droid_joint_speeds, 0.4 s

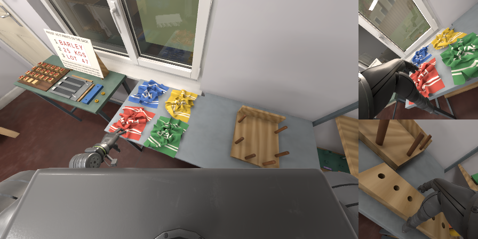R joints -34 26 57 56 88 -49 -77, 81 -640 26, 1 0 -100, 94 -34 1, 81, tips 13 -11 103, 20 88 105, 6 89 105, -8 34 55, -18 33 50. L joints -44 17 18 132 35 -43 -14, 306 297 168, 21 -3 -98, -97 13 -21, 81, tips 13 11 103, 20 -89 104, 5 -90 105, -8 -33 56, -18 -33 50. Torso joints 851. Base. Head 0 62. Camera 114 -1 762, 47 0 -88, 0 -100 0

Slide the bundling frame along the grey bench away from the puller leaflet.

[-0.54, -0.11, 0.18, 0.97, -0.15, -0.13, 0.81, 0.00, 0.000, 0.000, 0.000, 0.000, 0.000, 0.000, 0.000, 0.000, 0.000, 0.000, 0.000, 0.000, 0.000, 0.000, 0.000, 0.00, 0.00, 0.00, 0.00, 0.00, 0.00, 0.00, 0.00, 0.000, 0.000, 0.000, 0.000, 0.000, 0.000, 0.000, 0.000, 0.000, 0.000, 0.000, 0.000, 0.000, 0.000, 0.000, 0.000, 0.000, 0.000, 0.000, 0.00, 0.00]
